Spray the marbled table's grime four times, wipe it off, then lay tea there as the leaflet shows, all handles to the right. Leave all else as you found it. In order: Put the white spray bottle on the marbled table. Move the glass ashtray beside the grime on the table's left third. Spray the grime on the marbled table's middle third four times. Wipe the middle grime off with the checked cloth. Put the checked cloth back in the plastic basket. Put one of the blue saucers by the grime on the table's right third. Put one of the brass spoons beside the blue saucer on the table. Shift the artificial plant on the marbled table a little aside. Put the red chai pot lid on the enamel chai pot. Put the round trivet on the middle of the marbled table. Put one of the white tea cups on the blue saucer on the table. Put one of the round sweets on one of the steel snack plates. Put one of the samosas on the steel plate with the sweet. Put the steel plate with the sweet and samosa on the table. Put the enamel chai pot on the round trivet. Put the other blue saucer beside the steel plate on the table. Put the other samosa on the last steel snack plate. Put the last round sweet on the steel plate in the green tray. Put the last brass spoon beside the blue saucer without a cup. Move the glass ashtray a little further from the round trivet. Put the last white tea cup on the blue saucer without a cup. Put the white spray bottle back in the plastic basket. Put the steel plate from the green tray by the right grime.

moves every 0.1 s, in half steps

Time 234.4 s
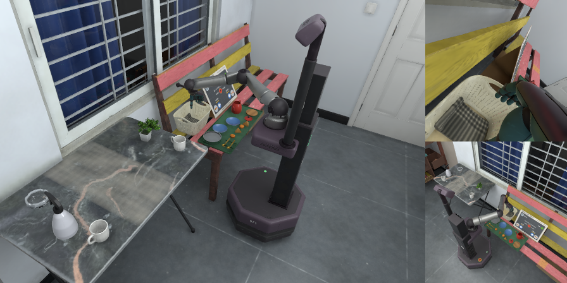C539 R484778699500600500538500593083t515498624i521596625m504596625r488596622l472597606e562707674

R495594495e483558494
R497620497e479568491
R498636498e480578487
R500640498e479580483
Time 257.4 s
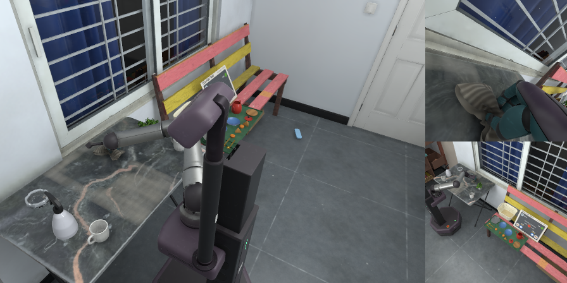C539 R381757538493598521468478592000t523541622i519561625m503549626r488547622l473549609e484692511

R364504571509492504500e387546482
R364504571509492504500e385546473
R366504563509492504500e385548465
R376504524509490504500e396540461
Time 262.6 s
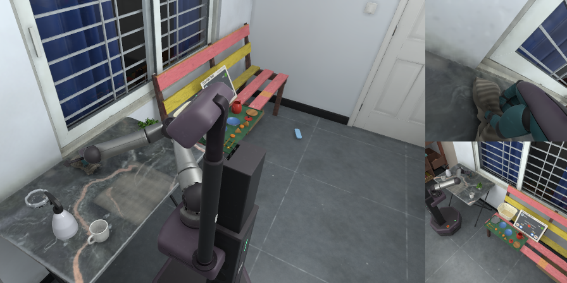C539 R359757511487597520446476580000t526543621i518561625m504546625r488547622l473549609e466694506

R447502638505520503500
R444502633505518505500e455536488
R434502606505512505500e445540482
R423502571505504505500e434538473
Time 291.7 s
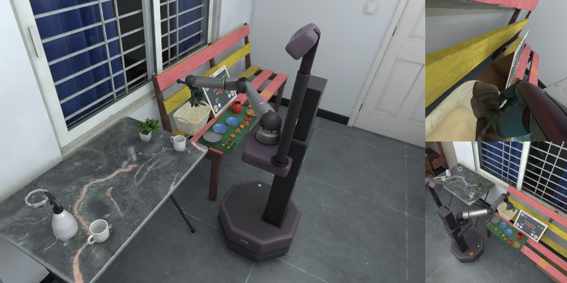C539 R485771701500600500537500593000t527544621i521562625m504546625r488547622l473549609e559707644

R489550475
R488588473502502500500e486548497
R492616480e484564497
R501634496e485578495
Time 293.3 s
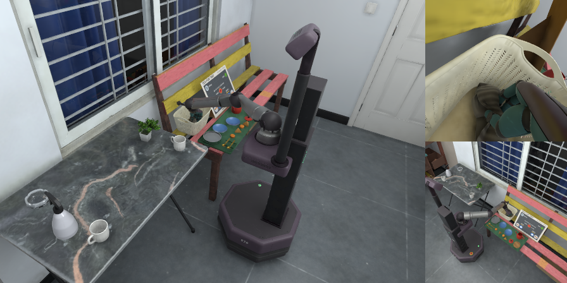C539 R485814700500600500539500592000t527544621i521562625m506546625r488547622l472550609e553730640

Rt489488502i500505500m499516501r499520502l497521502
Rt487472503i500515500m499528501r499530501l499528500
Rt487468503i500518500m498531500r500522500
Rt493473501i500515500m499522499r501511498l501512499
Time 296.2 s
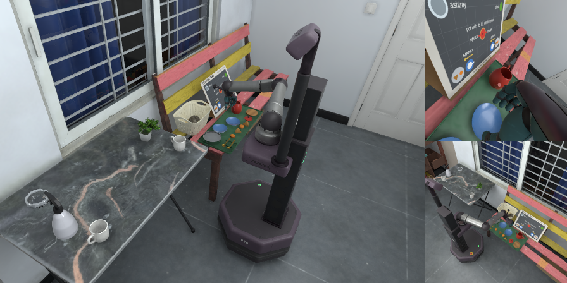C539 R547785707497600493539507592053t515513624i521580625m504581625r487581621l473583609e616706645

R574596506496500501500
R545588502498500502500
R520560500
hold
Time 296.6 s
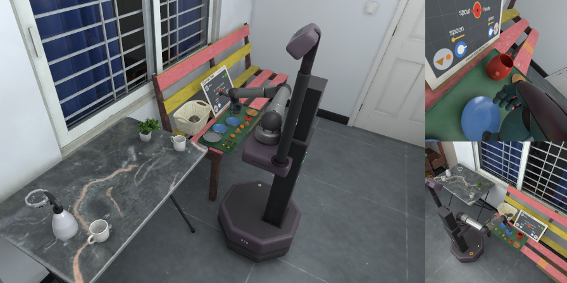C539 R556799708496600491539510592053t515513624i521580625m504581625r487581621l473583609e621713644

hold
hold
hold
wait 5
Rt500499501i500503500
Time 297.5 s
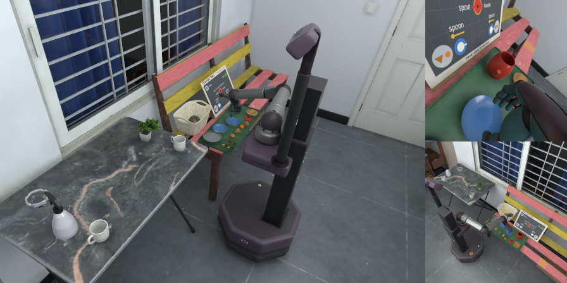C539 R556801708496600492539509592053t515513624i521580625m504581625r487581621l473583609e621714644

Rt500487501i500516498m500508500r500504500
Rt500470496i500531493m500524497r500517498l499509498
Rt500458486i500540485m500540488r500533493l498523491
Rt500465484i500534484m500539485r500540486l498532483
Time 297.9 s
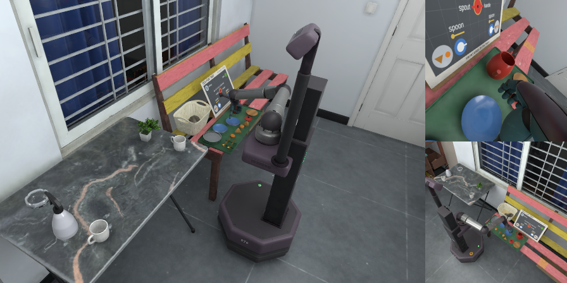C539 R556801708496600492539509592096t515486622i521609619m504603622r487597620l472592607e621714644

Rt498479486m500524488r500530487l498530480
Rt500492493i500509494m500513492r500516491l499520483
Rt500496495r500509494l499510490
Rr500505497l499504495
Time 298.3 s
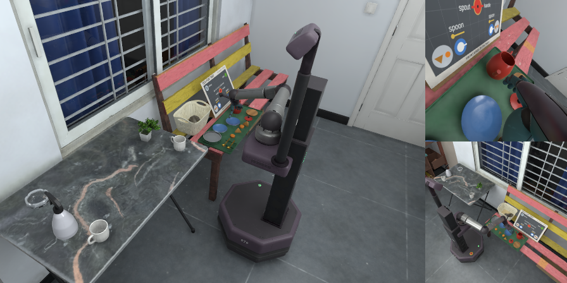C539 R556801708496600492539509592096t515465608i521630607m504630609r487628606l470623586e621714644

R498508498t500504504i500496503m500497503r500497503l501498503
R498528498498500500500t500505504i500497502m500498501
R498552498t500503503i500495504m500495504r500496504
R498572498i500499500m500499500r500498502e491548502
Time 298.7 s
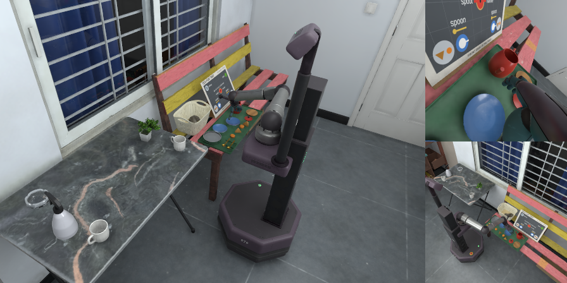C539 R556805708496599491539510592096t515468610i521626610m504627611r487626609l471621588e620715645

R499578496t500502501i500498501m500498501
R500568498t500501501i500501500m501500500
R497550493t500502501i500499501m500499501
R496534489t500499500i500498502m500498502
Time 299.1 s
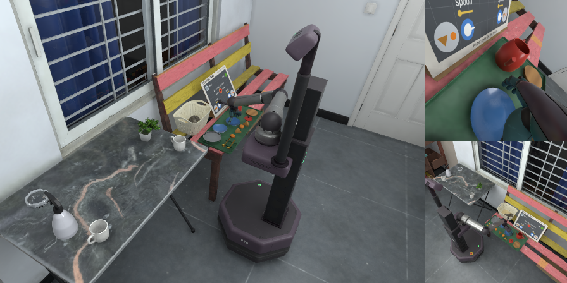C539 R556816708496599490539510592096t515469611i521625611m504626612r487625610l471621589e618722645

R497520487t500501500i500499500m500500501
R496508489t500504503i500498501m500499500
Rt500501500i500501500
R499500496500498500500t500503502i500498501m500499500
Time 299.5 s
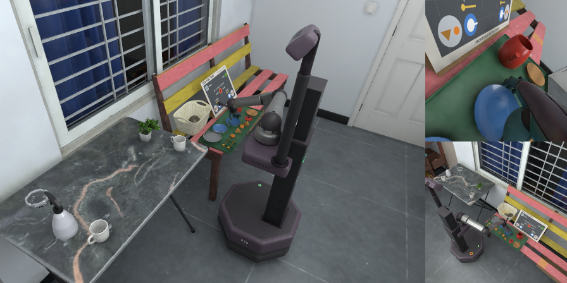C539 R555818706496599491539510592096t515471613i521624611m504625612r487625610l471621589e618724645

Rt500505503i500497502m500498501
Rt500507504i500496502
Rm500498501r500498502l501497503
Rt495498499i500498501r500495503l501496504
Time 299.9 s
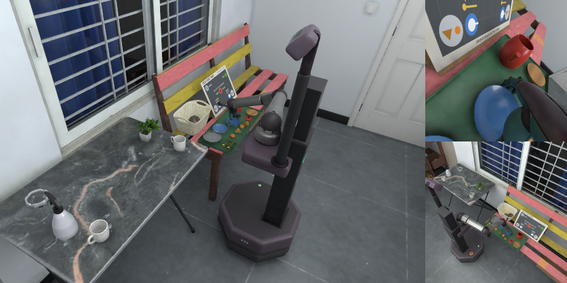C539 R555818706496599490538510592096t515477616i521621613m504623613r487624611l471619590e618724645

Rt496501502
Rt497507504r500497502
Rt497505503
Rt495514505
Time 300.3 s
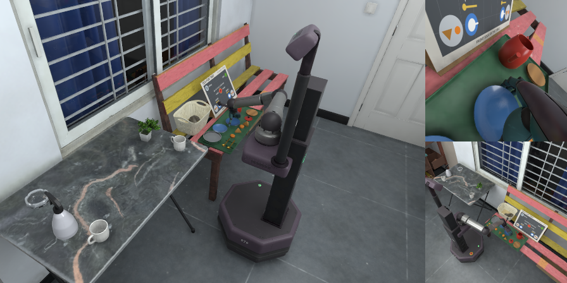C539 R555818706496599490538510592096t511481619i521620613m504622613r487620613l472617592e618724645

hold
Rt495511503
Rt496511503
Rt497511502
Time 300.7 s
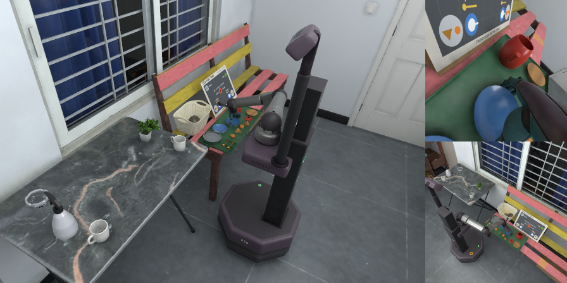C539 R555818706496599490538510592096t504495623i521620613m504622613r487620613l472617592e618724645

Rt497511502
Rt496512501
Rt498511501
Ri500498501
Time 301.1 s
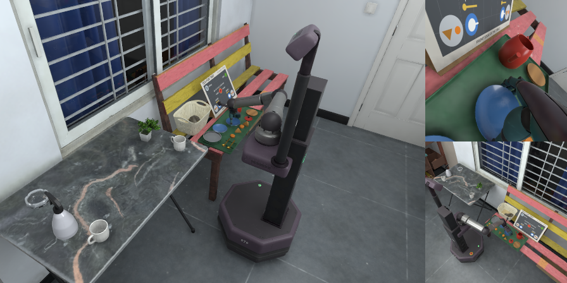C539 R555818706496599490538510592096t500503624i521622613m504623613r487620613l472617592e618724645

Rt502507502
Rt503506502i499496502m500498501
hold
R500496500
R500494500
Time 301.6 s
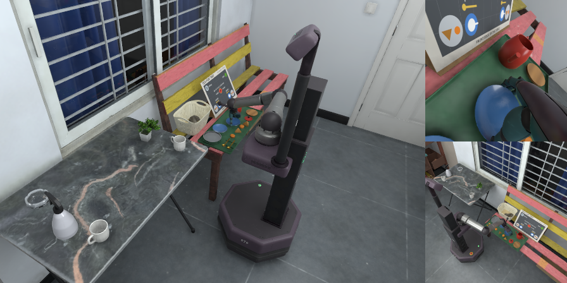C539 R555818706496599490538510592096t501502625i521622613m504623613r487620613l472617592e618724645

R500492500
R500488498
R500484498
R500476498
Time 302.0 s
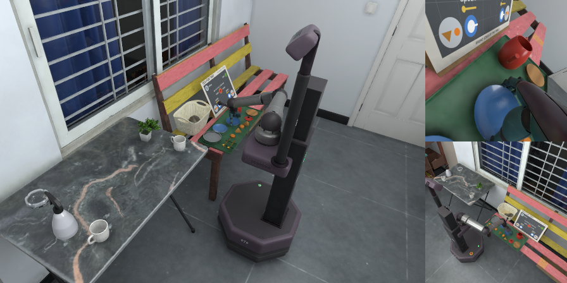C539 R555817706496599490538510592096t502502625i521622613m504623613r487620613l472617592e618723645

R500472498e511490496
R500470498
R500478498
hold
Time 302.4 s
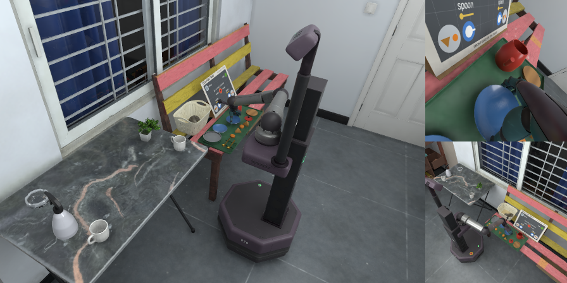C539 R555813706496599490538510592096t502502625i521622613m504623613r487620613l472617592e619721645

hold
hold
hold
R488484481502494500500
R474468461502488500500
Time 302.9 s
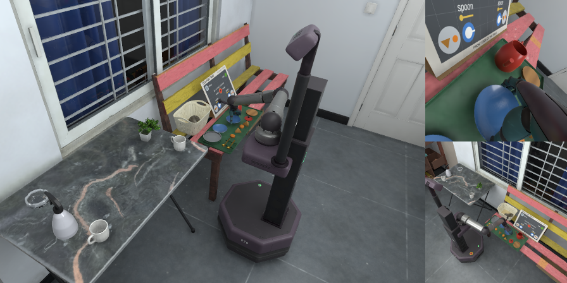C539 R555812706496599490538510592096t502502625i521622613m504623613r487620613l472617592e619720645

R455450433502480500500
R441440413500474500500e507462497
R432434401500470500500e505456497
R429430394500468500500e500460498
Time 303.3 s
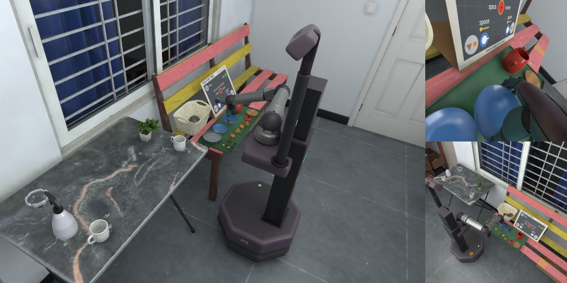C539 R547804694497600491526510596096t502502625i521622613m504623613r487620613l472617592e620714645

R427430392500468500500e490454500
R425428392500466500500e485456501
R425430392498466500500e475454503
R425428392498466500500e471460504
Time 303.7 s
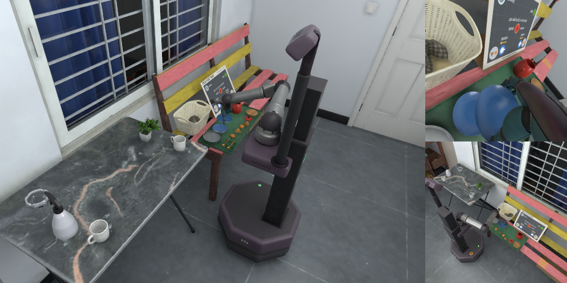C539 R535793678499600491508509599096t502502625i521622613m504623613r487620613l472617592e618707645

R425430392498466500500e464460504
R427430392500466500500e462462504
R425430392500466500500e456462505
R427430392500466500500e450462503
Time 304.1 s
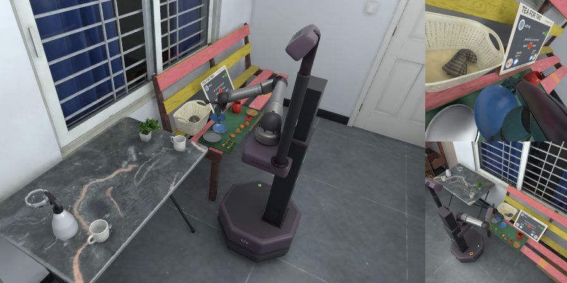C539 R523782661501600491490509599096t502502625i521622613m504623613r487620613l472617592e612701645

R425428392500466500500e444462504
R428430390498468500500e440464503
R425428392500468500500e436464502
R427430392500466500500e431468499
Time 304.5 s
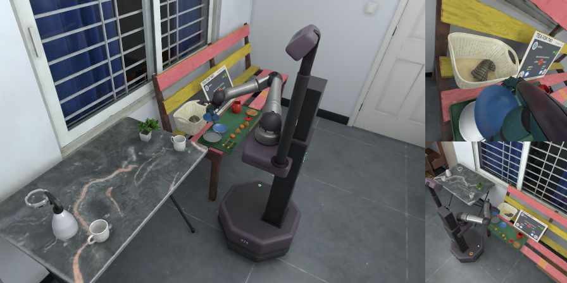C539 R511771644503600491473510596096t502502625i521622613m504623613r487620613l472617592e603695646

R428430390500466500500e429468499
R430430389498466500500e427470496
R435428387498466500500e426466492
R439428386500466500500e425466488
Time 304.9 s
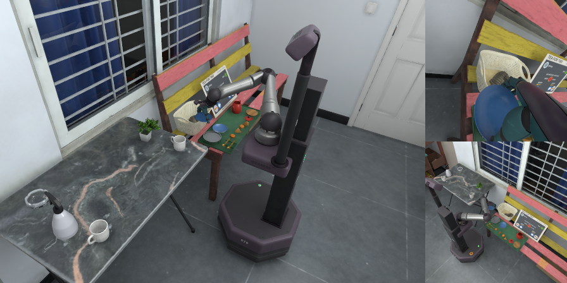C539 R500760627504600491455510589096t502502625i521622613m504623613r487620613l472617592e591690645

R444428383500466500500e424464483
R448428380500466502500e426468482
R455426378500464502500e429468478
R461426377500464500500e429468476
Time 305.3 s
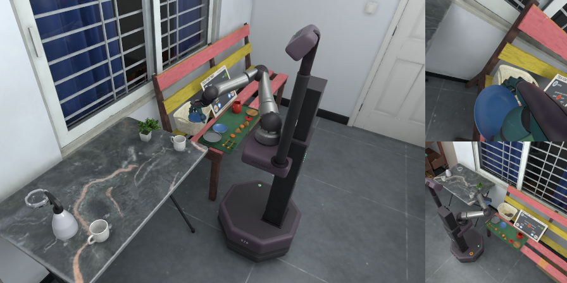C539 R491749609506600492440509579096t502502625i521622613m504623613r487620613l472617592e580685643

R468428374498464500500e430468472
R475428372498466500500e431468469
R483430371498466500500e434468465
R488432375500468500500e436468464
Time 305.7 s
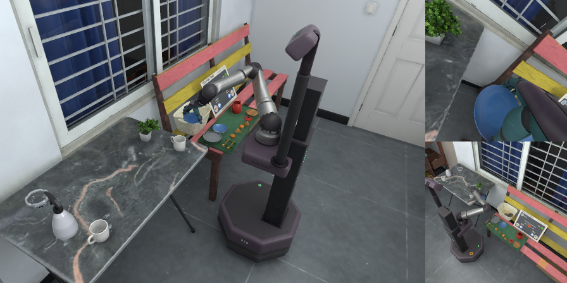C539 R487738589507600493426510566096t502502625i521622613m504623613r487620613l472617592e569679638

R495440390500472500500e446472466
R499452412500478500500e457476472
R502468443500484500500
hold
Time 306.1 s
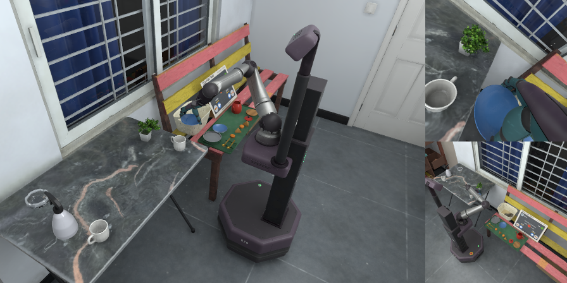C539 R486730575508600495418510557096t502502625i521622613m504623613r487620613l472617592e561675633

R503492488
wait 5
R502500500
hold
hold
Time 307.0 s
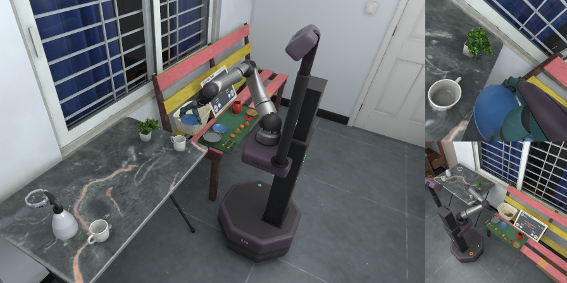C539 R486729573508600495417510554096t502502625i521622613m504623613r487620613l472617592e561675633

B499503500
B497512500
R502498498 B495525500
B492538500
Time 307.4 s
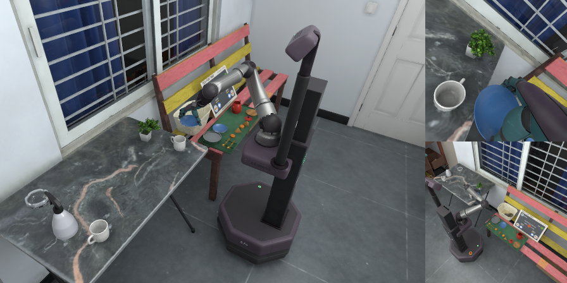C539 R485729569508600494417510554096t502502625i521622613m504623613r487620613l472617592e559675628

B489548500
B487555500
B487559500
B487561499
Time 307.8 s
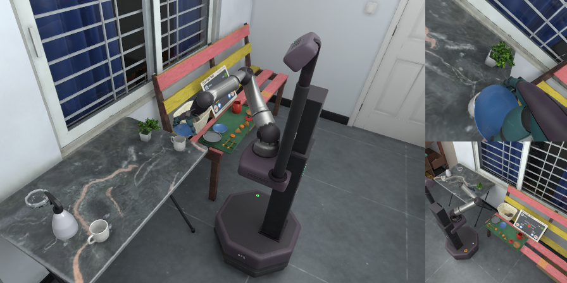C539 R478729545508600495416510554096t502502625i521622613m504623613r487620613l472617592e553675605

B487560499
B487556500
B488549500
B491539500
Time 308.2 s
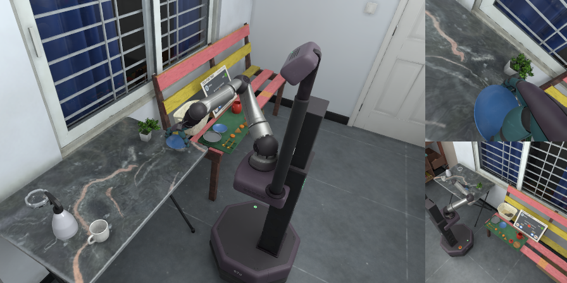C539 R472729521508600495417510554096t502502625i521622613m504623613r487620613l472617592e547675581

B494527500
B497514500
hold
hold
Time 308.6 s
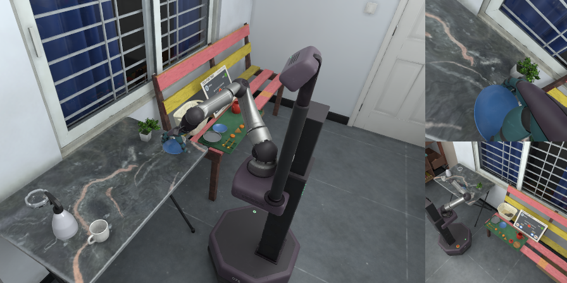C539 R470729514508600495417510554096t502502625i521622613m504623613r487620613l472617592e545675574

hold
hold
hold
hold
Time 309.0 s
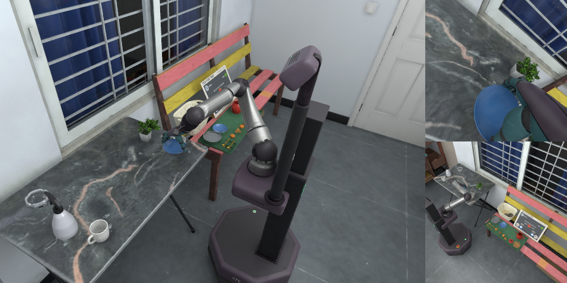C539 R470729514508600495417510554096t502502625i521622613m504623613r487620613l472617592e545675574

hold
R500526500
R500554500
R498592498e479534512
R498614498e469546512
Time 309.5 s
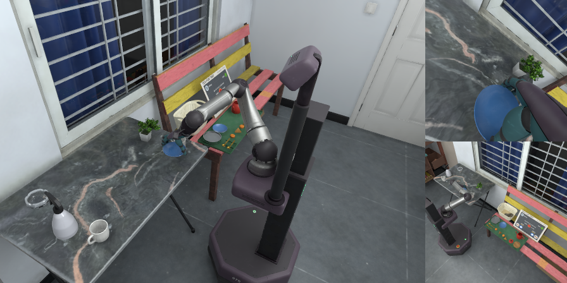C539 R469736514508600495417510554096t502502625i521622613m504623613r487620613l472617592e543676574

R500620498e467550511
R502608498e472542508
R502582498500498502500e480534506
R504558499
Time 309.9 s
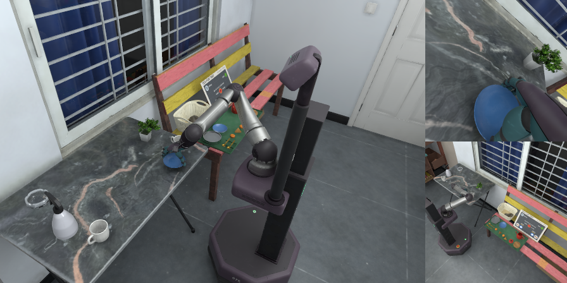C539 R469754514509599495417510554096t502502625i521622613m504623614r487620613l472617592e539684576

R502532498
hold
R502504500
hold
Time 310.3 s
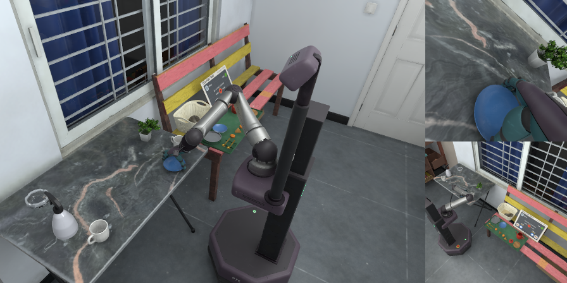C539 R469758514508600495416510554096t502502625i521622613m504623613r487620613l472617592e538685576

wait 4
R502500502
hold
hold
Re502478490
Re508438473
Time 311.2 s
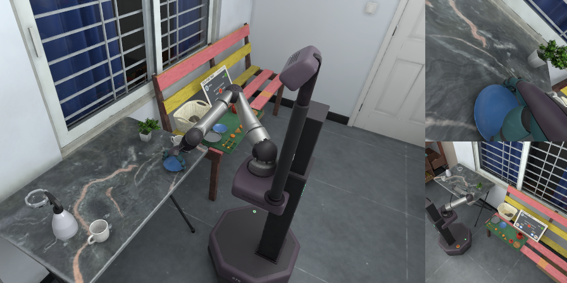C539 R469758514508600495416510554096t502502625i521622613m504623614r487620613l472617592e538685576

Re515402452
Re518382434
Re519378420
Re518382410
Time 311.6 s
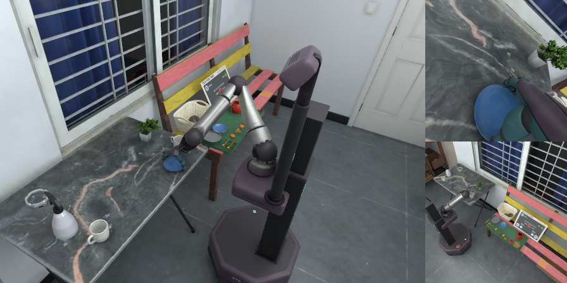C539 R469758514508600495416510553096t502502625i521622613m504623614r487620613l472617592e540668567

Re517390403
R502498500e516400399
Re515412395
Re513422394
